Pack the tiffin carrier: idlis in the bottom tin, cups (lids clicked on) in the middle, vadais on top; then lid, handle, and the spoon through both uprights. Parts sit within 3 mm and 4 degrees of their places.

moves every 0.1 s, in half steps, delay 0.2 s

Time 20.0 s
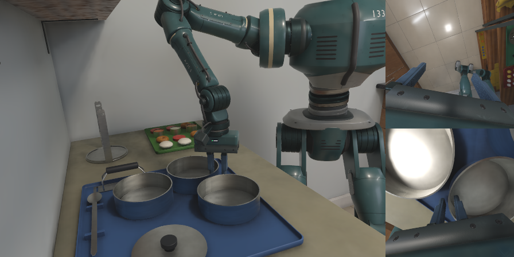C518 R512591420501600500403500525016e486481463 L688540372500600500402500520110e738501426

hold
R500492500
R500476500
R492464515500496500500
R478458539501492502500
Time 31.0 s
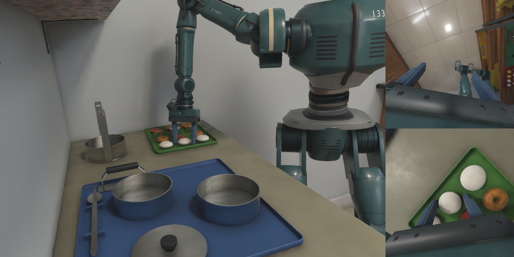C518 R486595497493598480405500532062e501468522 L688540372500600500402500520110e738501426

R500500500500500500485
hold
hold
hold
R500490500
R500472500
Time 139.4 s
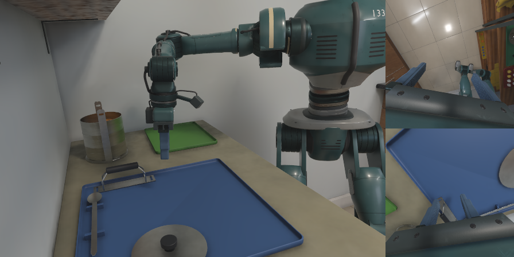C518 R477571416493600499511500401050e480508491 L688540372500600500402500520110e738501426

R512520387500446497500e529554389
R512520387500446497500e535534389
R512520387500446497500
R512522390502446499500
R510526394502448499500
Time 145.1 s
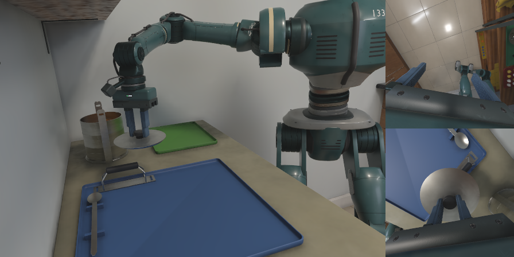C518 R459561434499600500407499538030e483489503 L688540372500600500402500520110e738501426

R479484562500568500500
R479484562500568500500
R479484562500568500500
R479486562500568500500
R478486563500568500500
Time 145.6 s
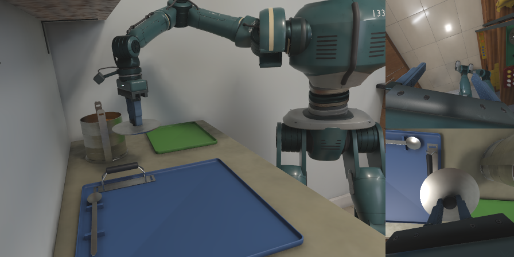C518 R453557450500600500448500586030e490477511 L688540372500600500402500520110e738501426

R479488562500568500500
R479488562500570500500
R479492562501568502500
R479494565501568502500
R479496565500568500500
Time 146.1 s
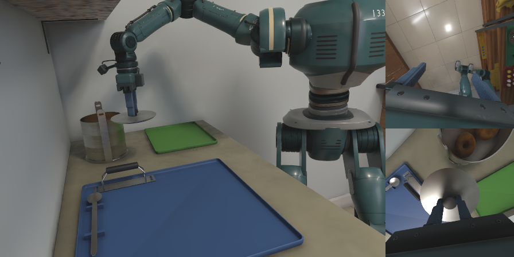C518 R448554467500600500509500600030e496470517 L688540372500600500402500520110e738501426

R479496565500568500500
R481498564500568500500
R481498564500568500500
R479498562500566500500e509488498
R482498552501556502500
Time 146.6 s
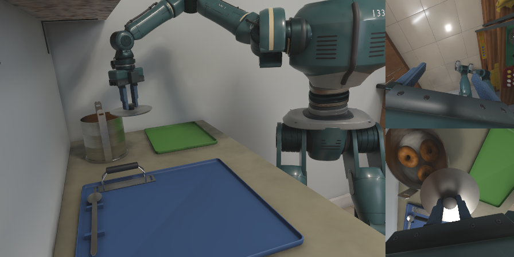C518 R443553484500600500567500575030e500465519 L688540372500600500402500520110e738501426

R488498539501542502500
R493500522500524500500
R498500510500510500500
hold
hold
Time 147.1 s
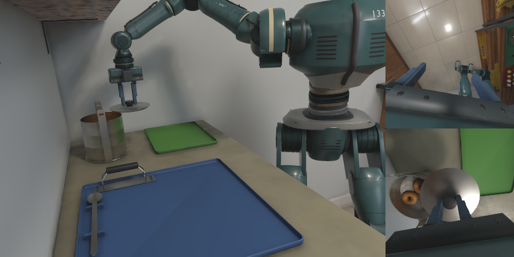C518 R439553496500600500592500538030e501464519 L688540372500600500402500520110e738501426

R500498500500500500500
hold
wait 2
R482500494
R463500487
R441500477
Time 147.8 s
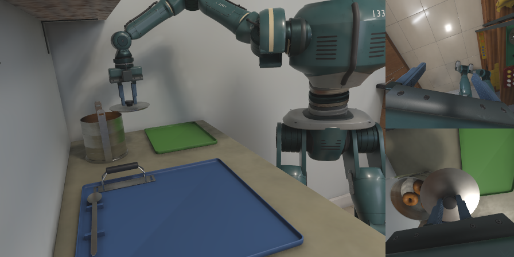C518 R439553496500600500593500537030e502464519 L688540372500600500402500520110e738501426

R426500471
R418500468
R423504468
R444510477
R467514489
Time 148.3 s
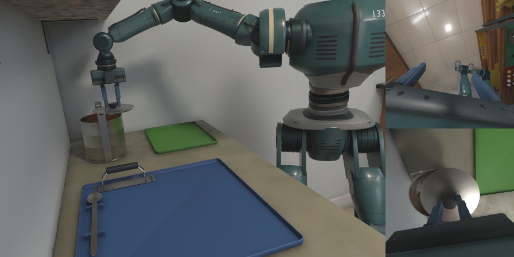C518 R423553490500600500593499537030e491475511 L688540372500600500402500520110e738501426

R486510496
hold
hold
hold
hold
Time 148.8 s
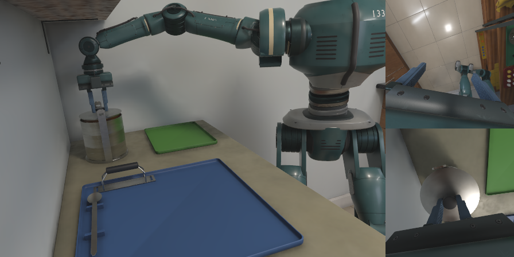C518 R415556487500600500593500537030e485483505 L688540372500600500402500520110e738501426

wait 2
R499506498
R497512497
R497516497
R498514501
R501508502
R500502500
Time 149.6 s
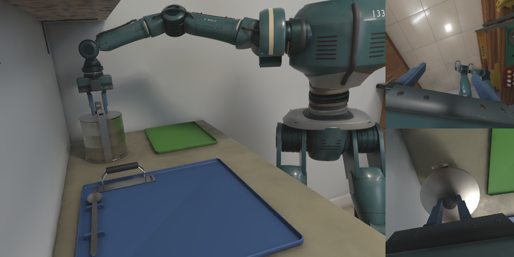C518 R414558487500600500593500537030e485485505 L688540372500600500402500520110e738501426

hold
hold
hold
R500502500498500501512
hold
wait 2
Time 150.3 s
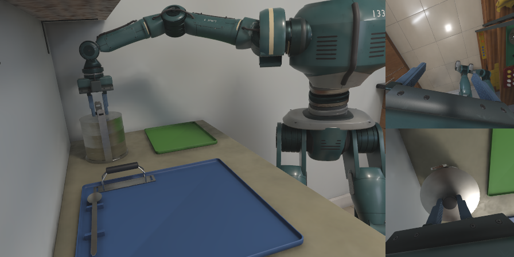C518 R414559487500600500593500537037e485485505 L688540372500600500402500520110e738501426

R499492498
R500476500
R503468500
R507470499498496501500
R523480499498486507497
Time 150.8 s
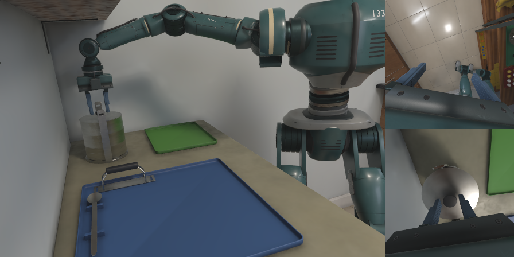C518 R414556487499600500593501537042e485484505 L688540372500600500402500520110e738501426

R548488501495474512500
R574494498490464516500e563426568
R592496490487456519500e571432571
R592500469484450519500e567452564
R582502439483450517500e548478551
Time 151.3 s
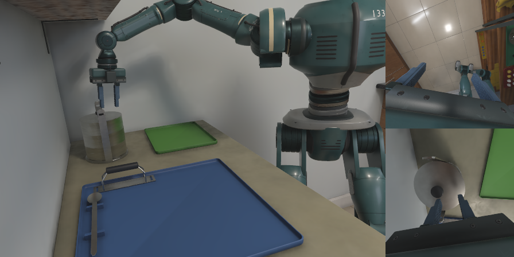C518 R426552486490599494582512555039e494472515 L688540372500600500402500520110e738501426

R558502411480450514500e522504532
R534500395479450512500
R516500389478450511500
R507500384477450509500
R499508385475450508500
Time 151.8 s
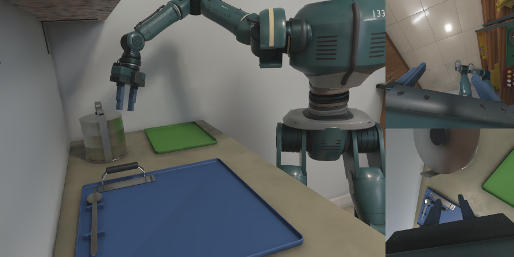C518 R442552466483594470547534582039e504467526 L688540372500600500402500520110e738501426

R499522391474450506500
R501544405474450504500
R502566422476450502500
R505582441474450501500
R506592461475452498500
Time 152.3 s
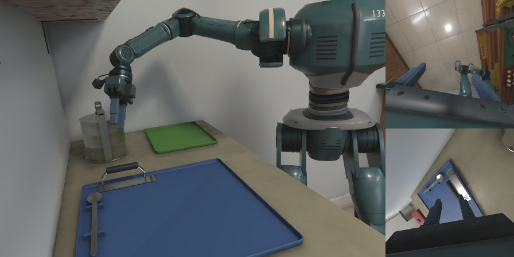C518 R442558438497583445505556583039e493486523 L688540372500600500402500520110e738501426

R506580479479460497500
R505558490484470500500
R504534499490482501500
R501514502
R498504501500498500500
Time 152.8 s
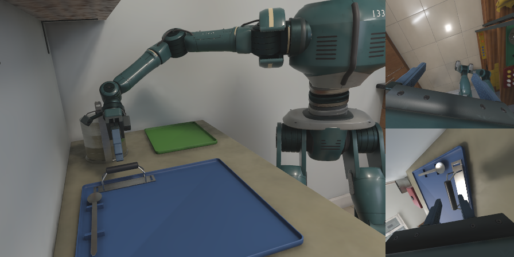C518 R443577430521571433479570568039e484503510 L688540372500600500402500520110e738501426

R500500500
hold
hold
hold
R503508495
R507516486
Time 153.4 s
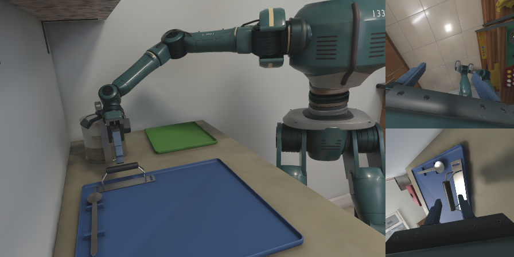C518 R444578431522571433478571567039e483504509 L688540372500600500402500520110e738501426

R511526475
R513532468
R511530473
R509520479
R504510489
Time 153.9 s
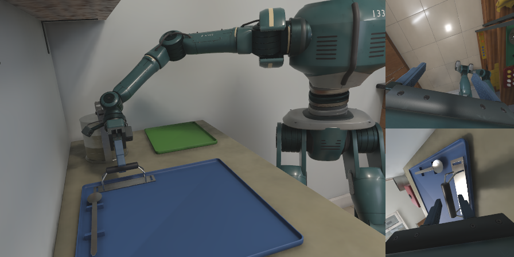C518 R446584425522570433478571567039e482505504 L688540372500600500402500520110e738501426

hold
hold
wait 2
R500500500500500500468
hold
hold
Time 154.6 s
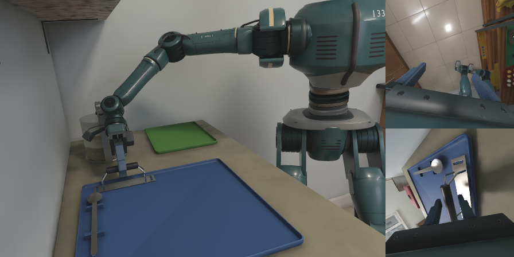C518 R447586423522571433478571567039e481506502 L688540372500600500402500520110e738501426

hold
hold
hold
R500490500
R500472500500502500500
R498444501500514500500
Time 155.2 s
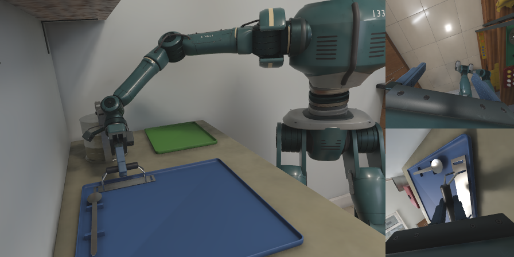C518 R447586423522571433478571567018e481506502 L688540372500600500402500520110e738501426

R494414502500530500500
R488394505499542498500e531468576
R487386509499548498500e531460568
R483384517499550498500e534448558
R478386527497550500500e534436547
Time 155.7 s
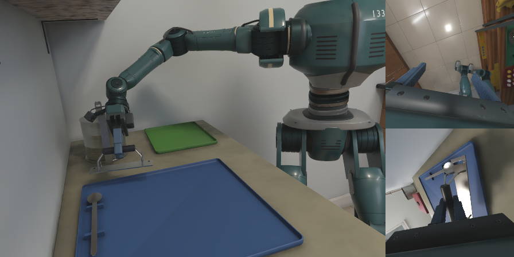C518 R445569424509571430491570570018e486501514 L688540372500600500402500520110e738501426

R473394539497548500500e538434541
R464404554499548498500e541432536
R457428573500550500500
R449454591500550500500
R445476602498548501500
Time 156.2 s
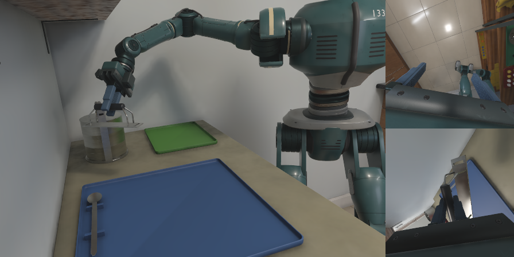C518 R439541433478571433522571567018e496485527 L688540372500600500402500520110e738501426

R443492609500548500500
R443498609500550500500
R444498610500550500500
R446500609500548500500
R447504608501548502500
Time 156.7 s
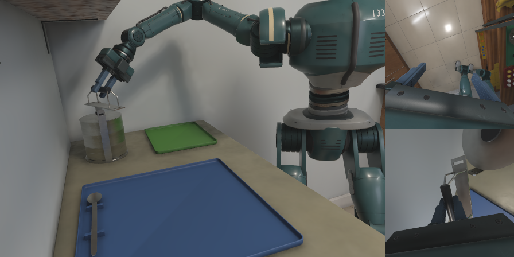C518 R425535459451571449550571551018e506470531 L688540372500600500402500520110e738501426

R454508591501542502500
R469512566501530502500
R483510535500518500500
R493506514
R500500503500502500500
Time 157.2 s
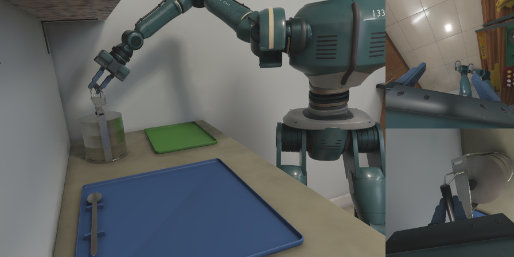C518 R413537484435571472565571528018e508461525 L688540372500600500402500520110e738501426

hold
hold
R500500500
hold
hold
hold
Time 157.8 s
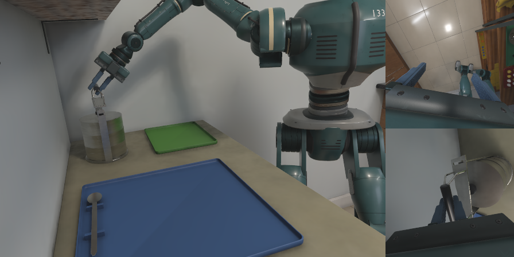C518 R412538485434571474566571526018e507460523 L688540372500600500402500520110e738501426

R502502499
R502506496
hold
R502502499
hold
hold
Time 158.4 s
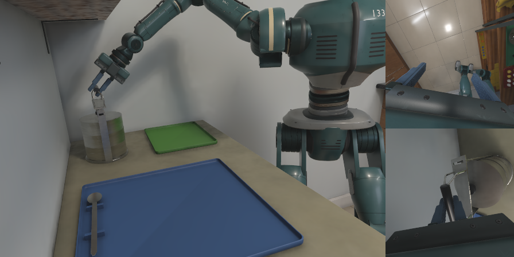C518 R412539485434571474566571526018e507460522 L688540372500600500402500520110e738501426

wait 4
R500500503
R500502503
R501506502
R500510500
R500512500
R500510500
R501510502
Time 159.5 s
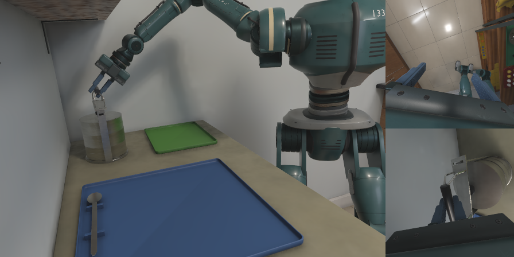C518 R412541485434571474566571526018e506460522 L688540372500600500402500520110e738501426

R501510502
R500510500
R500510500
R502510499
R502510499
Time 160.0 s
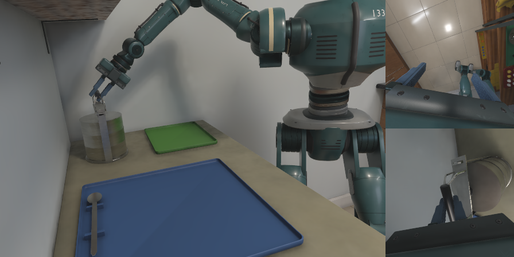C518 R412544485434571474566571526018e505461521 L688540372500600500402500520110e738501426

hold
hold
R500502500500500500514
hold
hold
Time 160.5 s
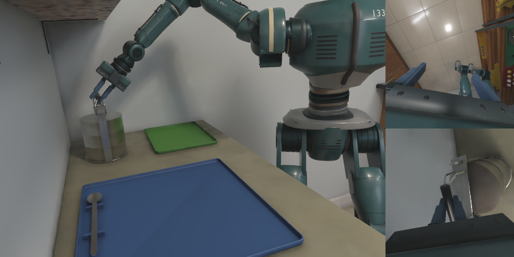C518 R412546485434571474566571526018e504461520 L688540372500600500402500520110e738501426

hold
R501498502
R512486505
R523472509
R534460506500490500500
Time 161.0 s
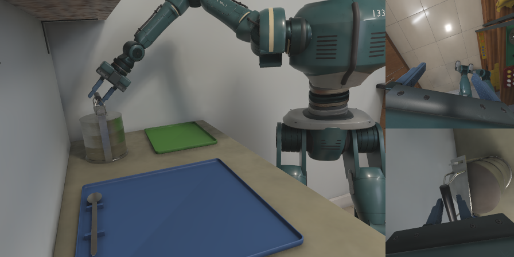C518 R412546485434571474566571526032e504461520 L688540372500600500402500520110e738501426

R537458497500478500509
R544476478502462499500e540566597
R552500456503448497500e524592587
R554518443503440497500e507602567
R556528439506436498500
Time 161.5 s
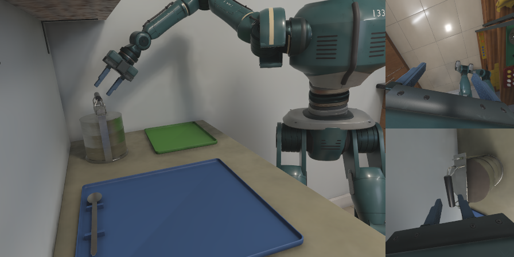C518 R421538485439571465561571536041e514465535 L688540372500600500402500520110e738501426

R551534436507434499500
R544536434508434501500
R534538435511436504500
R525538434512436505500
R518538432512438505500
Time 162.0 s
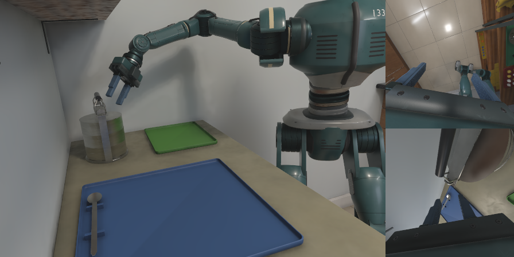C518 R434544469467574441531568567041e512489544 L688540372500600500402500520110e738501426

R513540432512438508500
R507540434513438512500
R502538435513438515500
R498536436510440518500
R495536436510440521500
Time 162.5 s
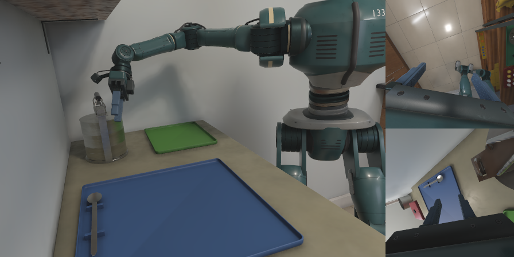C518 R438554451497579439483559579041e497499532 L688540372500600500402500520110e738501426

R492538438508442525500
R491536437505442527500
R490536435502442527500
R488536434499442530500
R488536434495442531500
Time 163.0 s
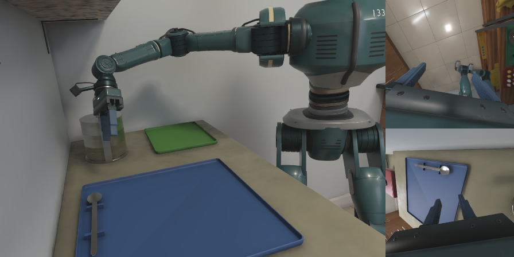C518 R437564434512585449433545559041e485503512 L688540372500600500402500520110e738501426

R488536437490444532500
R487536435486444533500
R488538437482444531500
R491540437478444529500
R492540441474448528500
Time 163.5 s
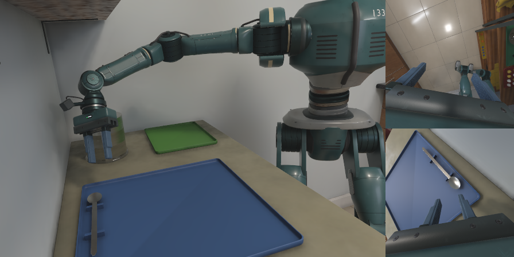C518 R434574417514586450404523513041e480506492 L688540372500600500402500520110e738501426

R493534458477460522500
R496526477483472514500
R498514491491486508500
R500506497
hold
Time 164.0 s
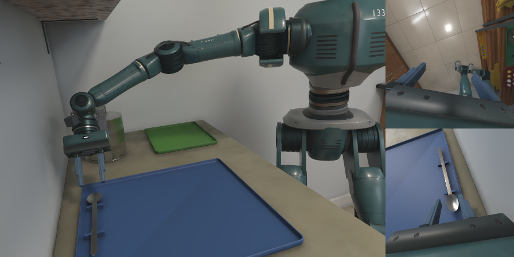C518 R432583404519578441404501471041e480514475 L688540372500600500402500520110e738501426

R500500500500500500500
hold
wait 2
R502512499
R503526497e505518493
R503536497e507530489
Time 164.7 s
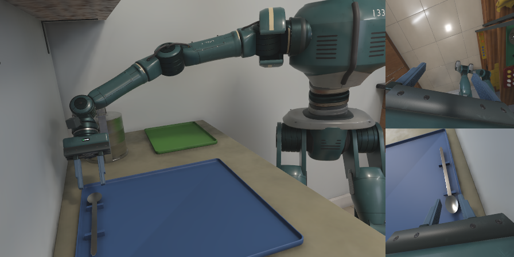C518 R432584404519578440405500469041e480514475 L688540372500600500402500520110e738501426

R500540500e511534488
R498536501e511530485
R500526500e511522488
R500512500
R501506502
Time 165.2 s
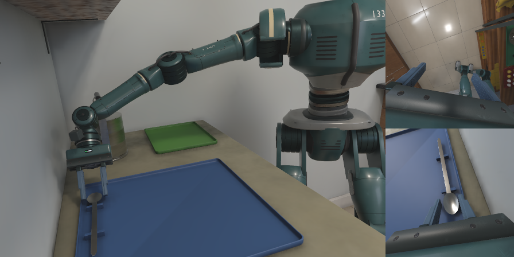C518 R432592403519578440405500469041e482522471 L688540372500600500402500520110e738502426

hold
hold
hold
R500500500500500500481
hold
hold
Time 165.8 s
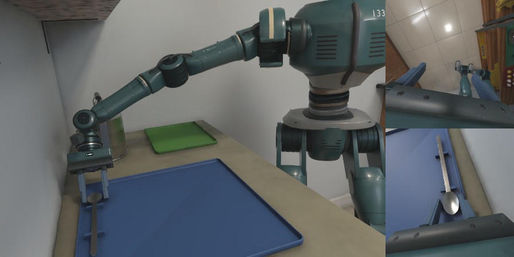C518 R432594403519578440405500469041e482523470 L688540372500600500402500520110e738501426

hold
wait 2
R500494500
R499484498
R499474498
R500470500
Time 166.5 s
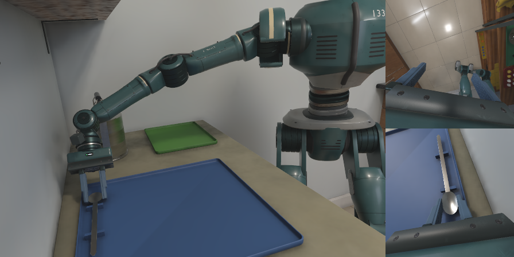C518 R432594403519578440405500469033e482523471 L688540372500600500402500520110e738501426

R501476502
hold
hold
hold
hold
